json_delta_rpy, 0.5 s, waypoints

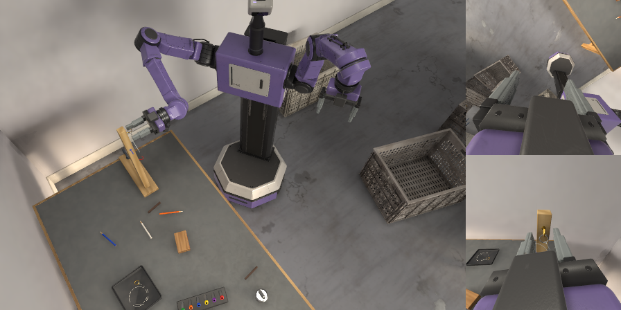R 619 -319 428, 81 -58 -4, -55 -80 24, 40. L 432 398 641, 0 0 -100, 0 -100 0, 94. Base. Camera 1229 349 1503, -51 -20 -84, -36 93 -1

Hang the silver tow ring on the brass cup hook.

{"right": {"position": {"x": -46.5, "y": 30.5, "z": 0.7}, "rotation": {"roll": 0.0, "pitch": 0.1, "yaw": 0.0}, "grip": 0.68}, "left": {"position": {"x": 0.0, "y": 0.1, "z": 0.0}}, "base": {"forward": 0.3, "left": 0.0, "turn_left": 0.0}}
